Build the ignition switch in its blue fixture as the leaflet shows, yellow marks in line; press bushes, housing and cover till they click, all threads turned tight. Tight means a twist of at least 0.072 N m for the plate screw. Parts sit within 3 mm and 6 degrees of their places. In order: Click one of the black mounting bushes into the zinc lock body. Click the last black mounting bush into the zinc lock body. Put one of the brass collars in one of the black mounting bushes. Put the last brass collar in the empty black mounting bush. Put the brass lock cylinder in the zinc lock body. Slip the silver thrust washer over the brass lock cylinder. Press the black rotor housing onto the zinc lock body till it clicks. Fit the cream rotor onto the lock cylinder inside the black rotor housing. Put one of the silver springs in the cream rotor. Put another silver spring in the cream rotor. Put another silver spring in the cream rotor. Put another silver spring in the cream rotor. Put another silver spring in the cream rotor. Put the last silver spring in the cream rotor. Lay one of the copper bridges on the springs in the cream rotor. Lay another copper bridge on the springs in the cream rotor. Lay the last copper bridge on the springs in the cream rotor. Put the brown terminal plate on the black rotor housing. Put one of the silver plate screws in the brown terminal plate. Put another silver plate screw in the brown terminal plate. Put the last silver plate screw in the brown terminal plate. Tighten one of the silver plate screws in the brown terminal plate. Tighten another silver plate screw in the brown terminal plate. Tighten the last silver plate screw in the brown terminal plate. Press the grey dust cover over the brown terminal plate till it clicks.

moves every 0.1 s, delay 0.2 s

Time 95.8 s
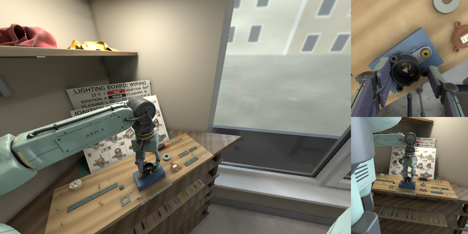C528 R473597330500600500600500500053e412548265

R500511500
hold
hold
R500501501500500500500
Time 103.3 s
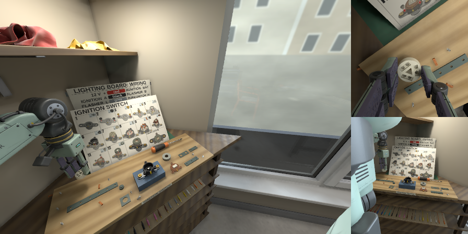C528 R412593323499600500600501500034e405556236

R568500509500503499500e506487526
R570501509500503499500e508486531
R568501509500502499500e510485534
R566502508500502499500e509494540
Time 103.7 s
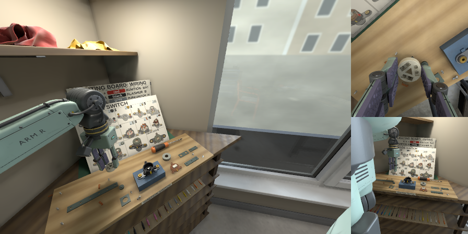C528 R444589327499600500600501495034e409547248

R553503507500502499500e505505539
R539504505
R520503503500501499500
hold
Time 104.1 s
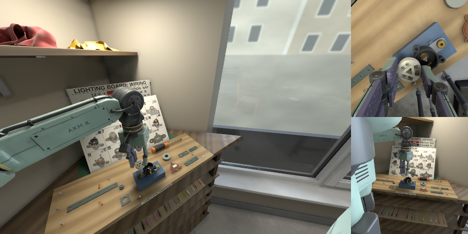C528 R467590329499600500600501492034e412546260

hold
hold
hold
hold
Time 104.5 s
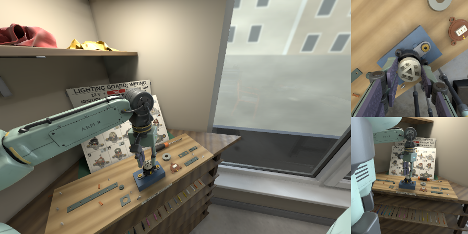C528 R472590330500600500600500491034e412546264

R500501500
R500502500
R500503500500501500500
R499503500
R499503500
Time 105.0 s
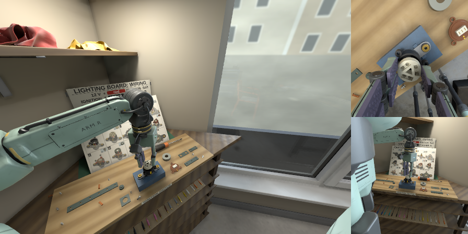C528 R472591330500600500600500491034e412546264

R500503500
R500505501
R500506501
R500506500
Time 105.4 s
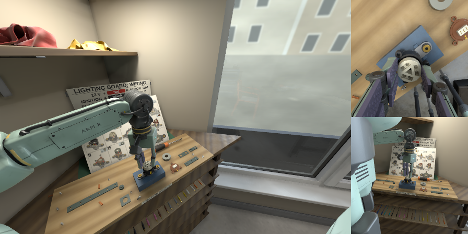C528 R471592330500600500600500491034e412547264

R500506500
R500505500
hold
R500500500
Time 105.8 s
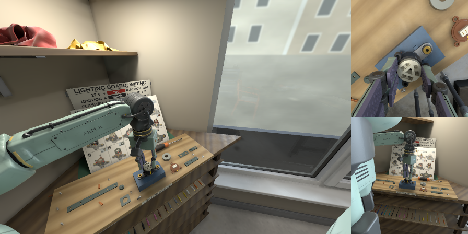C528 R471595330500600500600500491034e412548265

hold
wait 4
R500500500500500500510
hold
hold
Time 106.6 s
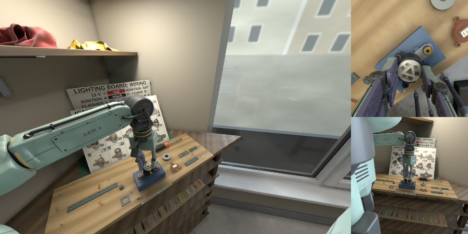C528 R471595330500600500600500491034e411548265

hold
hold
R500497500
R500494500
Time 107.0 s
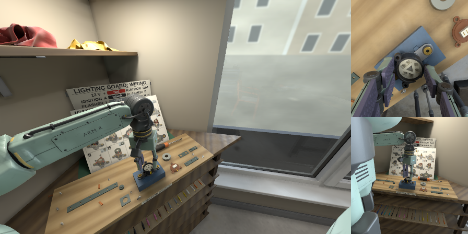C528 R471595330500600500600500491045e411548265

R500491500
R500492500
R500494500
R500496500
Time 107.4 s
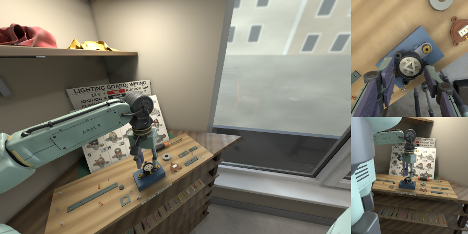C528 R471592330500600500600500491045e412548265

hold
hold
hold
R497498497500494500470
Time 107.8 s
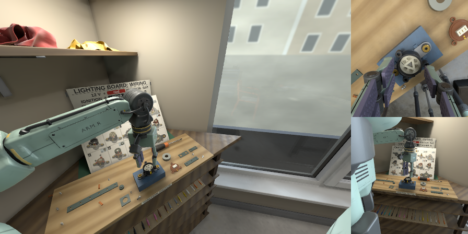C528 R471591330500600500600500491045e412547265

R493496493500487500500
R487496486500475500500
R481498481500464500500e493502472
R477500478500456500500
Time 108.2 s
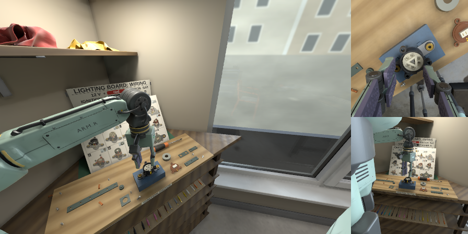C528 R470590328500600500600500502037e412546262

R476502477500456499500
R477508477500457500500e494505465
R480517480500462500500e493512471
R486527487499473500500e495511480
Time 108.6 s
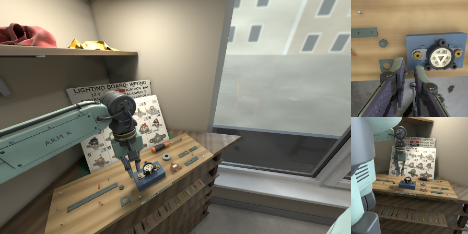C528 R460590319500600500581500559015e410545248

R493530493499486500500
R498526498
R499520499
R500511500
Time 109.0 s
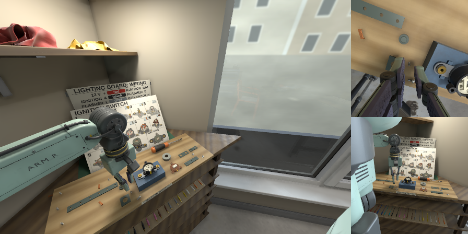C528 R456601314500600500557500582015e407550239

hold
hold
R500500500
hold
hold
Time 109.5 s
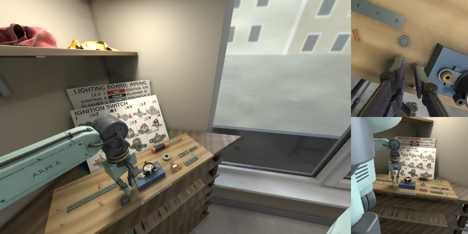C528 R456605314500600500557500582015e407552239

R500504501
R500507501499500499500
R500510500
R500509500
R500507500
R500505501
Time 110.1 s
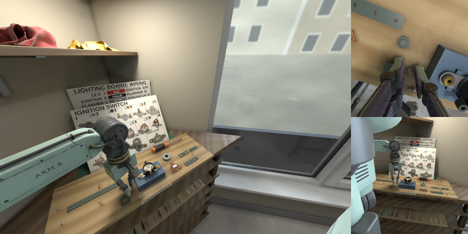C528 R456607315501600499557500582015e406553240

R500503500
R500502500
hold
hold
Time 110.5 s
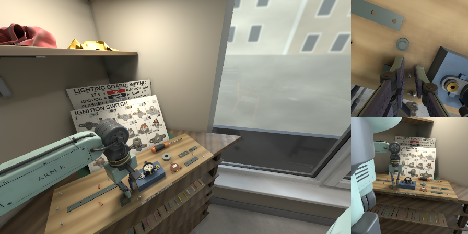C528 R456610315501600499557500582015e406554240

R500500500500500500486
hold
hold
hold
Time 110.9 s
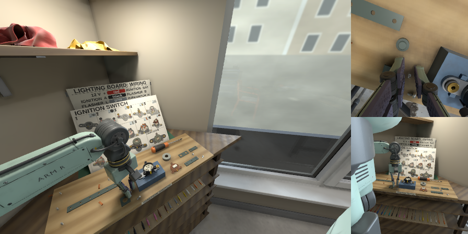C528 R455610315501600499557500582013e406554240

hold
hold
hold
hold
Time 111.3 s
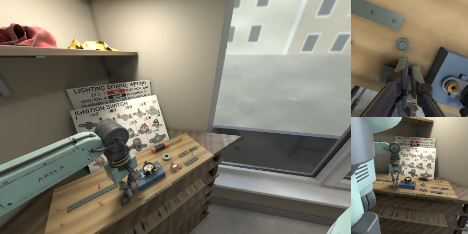C528 R455610315501600499557500582003e406554240

R500500500500500500507
hold
hold
hold
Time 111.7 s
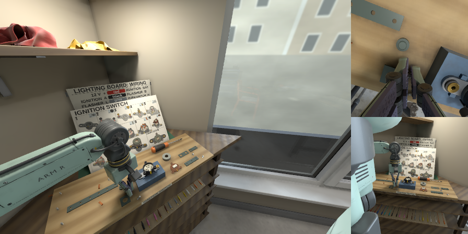C528 R455610315501600499557500582004e406554240

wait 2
R501489500
R501478500e504488499
R500467500e506484499
R501463502e507483502
R509465513e509481516
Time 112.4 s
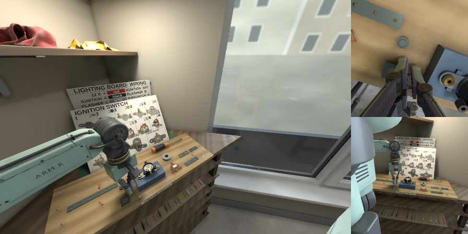C528 R456606315501600499557500582004e406552239

R519471526e507488537
R527484538500500501500e506497554
R530495542501500501500
R525501534
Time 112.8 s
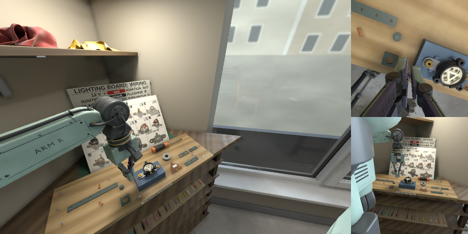C528 R459592320501600499557500582004e409546246

R516501522e505503527
R507501510e499511516
R502502504e496514510
Re497508503
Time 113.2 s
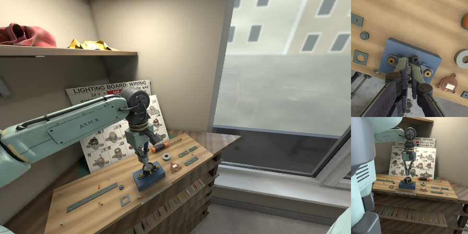C528 R469590333500600499558501582004e413545264

hold
hold
R501504500501500501500
R501507499502500501500
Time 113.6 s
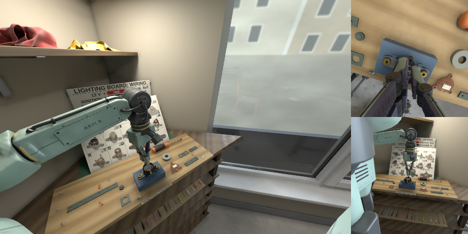C528 R469591334500600500557500582004e412549267

R501509499
R500509499
R500507500
R500504500
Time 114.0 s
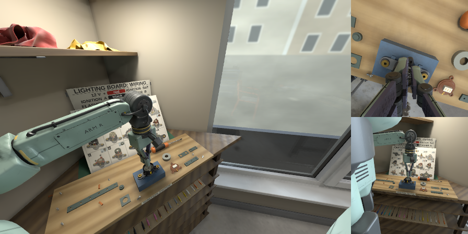C528 R470594334499600502557499582004e411550267

hold
hold
hold
R500499501498500500500
R500499501497500501500
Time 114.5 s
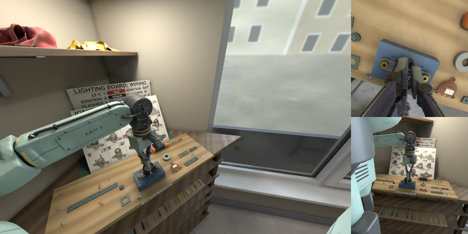C528 R470595334499600502557499582004e411551267

hold
hold
hold
hold
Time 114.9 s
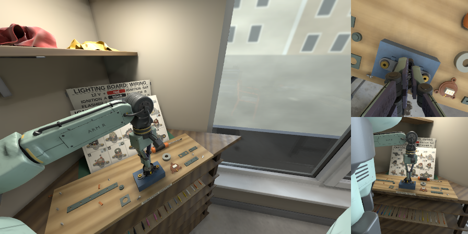C528 R470595334498600499557502582004e412550268

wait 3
R500500500500500500510
R500500500500500500506
hold
hold
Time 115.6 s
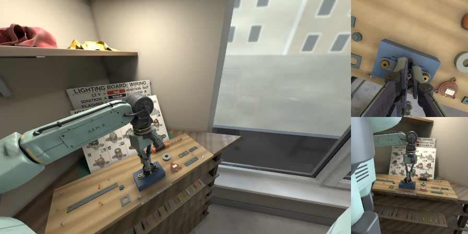C528 R470595334498600499557502582009e412550268

R500498500
R500494500501500499500
R500491500
R500490500501500499500
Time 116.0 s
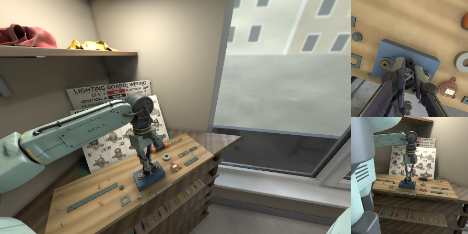C528 R470595334498600499557502582012e412550268

R500491501500500499500
R500492501
R500495500
R500497500
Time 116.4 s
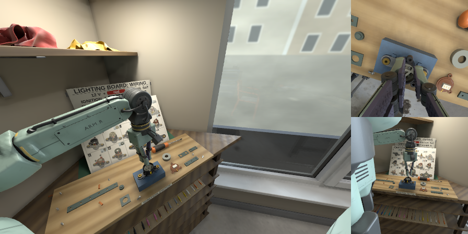C528 R470591334500600500557500582012e412549267

hold
hold
hold
R487498497500500500503
R472497495500500500503
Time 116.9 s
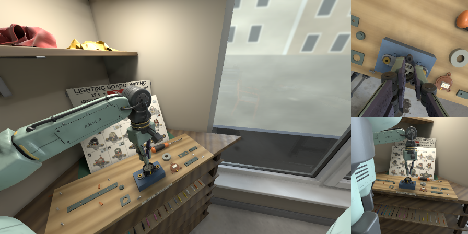C528 R470590334500600500557500582012e412549268

R453505492500500500503e486514469
R441517490e483521462
R435529488e484524458
R436534489e490514457
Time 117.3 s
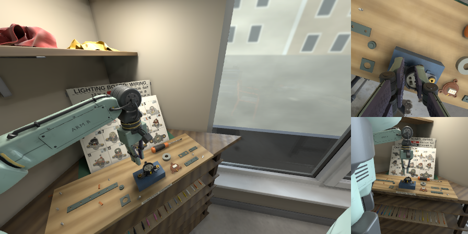C528 R456591332500600500558500582015e407554257

R445531490e494510464
R458522493500499501500e496509476
R477512496
hold
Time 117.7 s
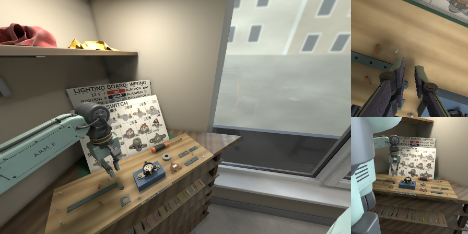C528 R434602328501600500557500582015e404559245

hold
hold
hold
R499501501
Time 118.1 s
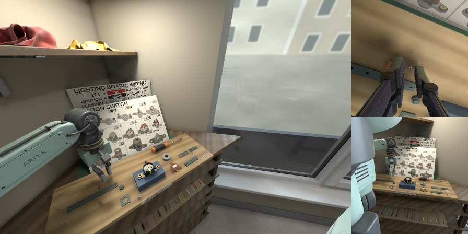C528 R428605327500600500557500582015e404561242

R499503502500500499500
R499506502
R499508501
R500509501
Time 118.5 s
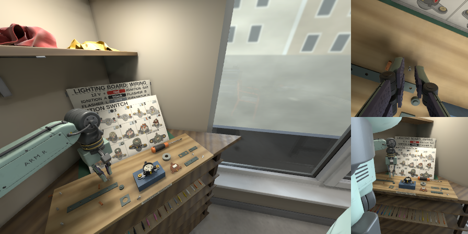C528 R428606327501600500557500582015e404561242

R500509500
R500507500
R500504500
hold
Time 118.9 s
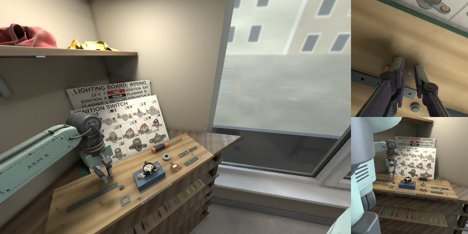C528 R428609327501600499557500582015e403563242

hold
R500500500500500500485
hold
hold
hold
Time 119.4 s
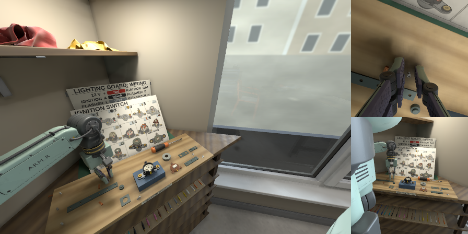C528 R428610327501600500557500582015e403564242

hold
hold
R500500500500500500497
hold
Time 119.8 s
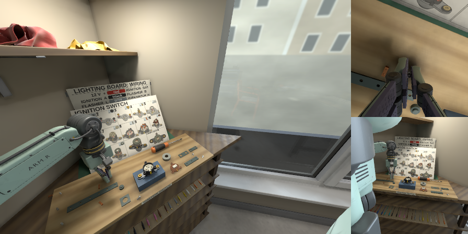C528 R428610327501600500557500582004e403564242

hold
hold
R500490500
R503479500
R516468502e506479508
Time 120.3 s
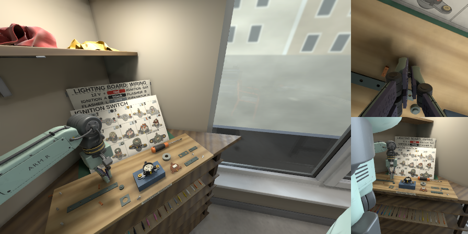C528 R428610327501600500557500582003e403564242

R531463504
R547464507
R557470508e512474528
R561484509500500500500e513477531
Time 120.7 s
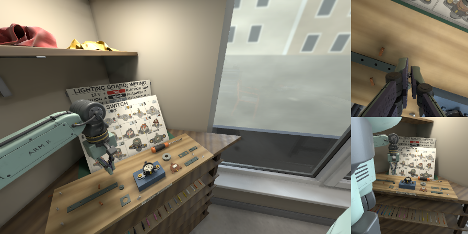C528 R436596329501600500557500582003e405557245

R561494508e514480532
R549501506500500500500
R536502505
R519502503
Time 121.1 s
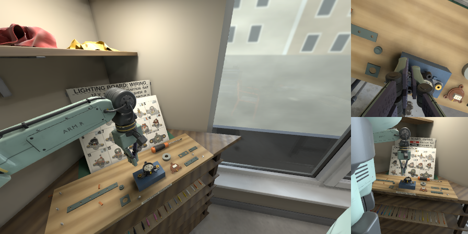C528 R461590332500600500557500582003e410547257

R506501501
hold
hold
hold
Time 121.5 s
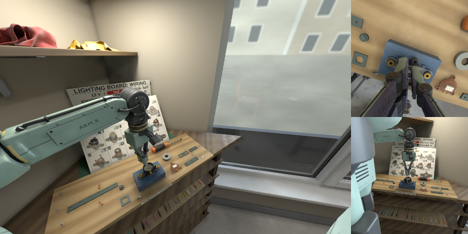C528 R468591333500600500557500582003e413545263

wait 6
R501504500500500501500e500503504
R502507500499500502500e499508508
R502509500e497512509
R501509500e496513507
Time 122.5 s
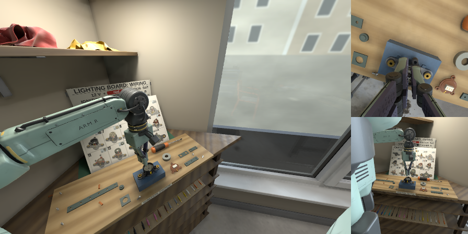C528 R468591333500600500557500582003e412545263

R500506500e497509504
R500504500
hold
hold
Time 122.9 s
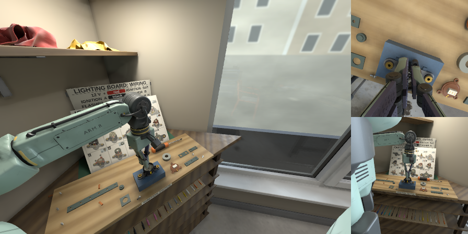C528 R468595333498600499557502582003e411550266

hold
R499500500501500498500
R499500499503500497500
hold
hold
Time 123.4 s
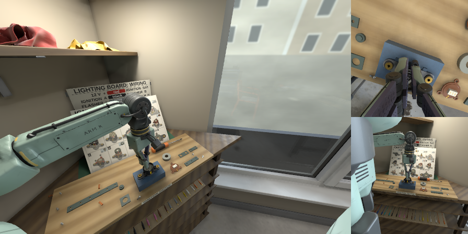C528 R468595333499600499557501582003e411551266

hold
hold
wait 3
R500500500500500500506
hold
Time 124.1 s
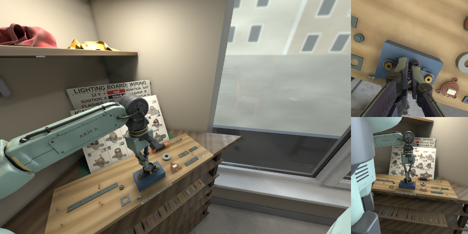C528 R468595333501600502557498582003e410552264

hold
hold
R500498500
R500494500499500501500
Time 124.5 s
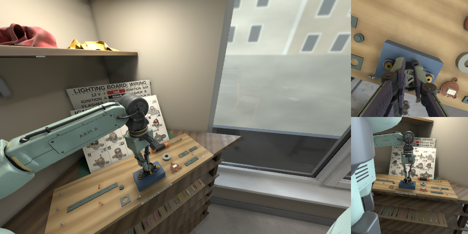C528 R468595333501600502557498582012e410552264

R500490500
R500490500
R499491500499500500500
R499493500
